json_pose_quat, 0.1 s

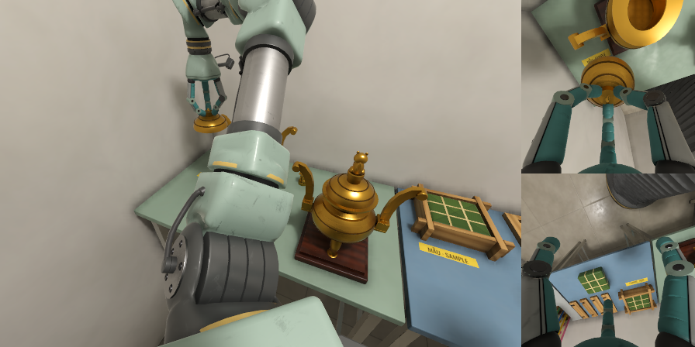R 452 -33 287, 0 0 -100, 0 100 0, 142, tips 0 -82 147, 71 41 147, -71 41 147. L 76 723 288, 0 1 -100, 83 -55 -1, 20, tips 0 17 145, 16 -9 145, -16 -9 145. Base. Head 74 37. Camera 49 87 518, 22 77 -60, 96 -28 0
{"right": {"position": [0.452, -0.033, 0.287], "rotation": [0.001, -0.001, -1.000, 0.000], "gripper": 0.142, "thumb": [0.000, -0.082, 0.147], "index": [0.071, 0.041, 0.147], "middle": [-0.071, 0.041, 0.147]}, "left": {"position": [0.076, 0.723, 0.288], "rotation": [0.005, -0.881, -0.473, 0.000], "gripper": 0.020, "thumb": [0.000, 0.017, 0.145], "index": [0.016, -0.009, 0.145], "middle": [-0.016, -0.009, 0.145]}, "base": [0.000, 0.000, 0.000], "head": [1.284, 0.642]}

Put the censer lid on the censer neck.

{"left": {"position": [0.145, 0.703, 0.309], "rotation": [0.002, -0.912, -0.409, 0.003], "gripper": 0.006, "thumb": [0.000, -0.007, 0.131], "index": [-0.013, 0.008, 0.123], "middle": [0.013, 0.009, 0.123]}}
